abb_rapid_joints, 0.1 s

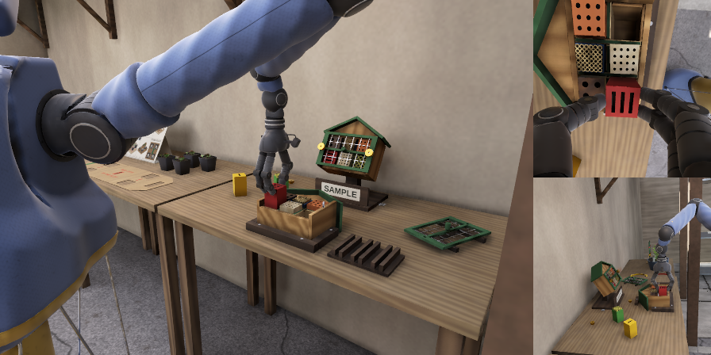R joints 20 120 -23 136 -69 18 -19, 392 -580 147, 0 0 -100, -84 54 0, 44, tips 0 -34 176, 15 33 178, -15 33 178. Torso joints 590. Base. Camera -648 -688 480, 95 12 -28, 13 -99 -1
MoveAbsJ [19.9,119.8,-23.2,136.2,-69.3,18.3,-19.3], vmax, fine, tool0;
g_MoveTo 44.1;
Set_thumb [0.0,-33.5,176.2];
Set_index [15.2,33.0,178.2];
Set_middle [-15.2,33.1,177.8];
Set_torso [590.1];
Set_base [0.0,0.0,0.0];

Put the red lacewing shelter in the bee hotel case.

MoveAbsJ [19.3,118.4,-24.5,136.4,-68.8,15.7,-19.0], vmax, fine, tool0;
g_MoveTo 29.2;
Set_thumb [0.0,-18.7,171.7];
Set_index [15.2,19.3,175.1];
Set_middle [-15.2,20.3,174.8];
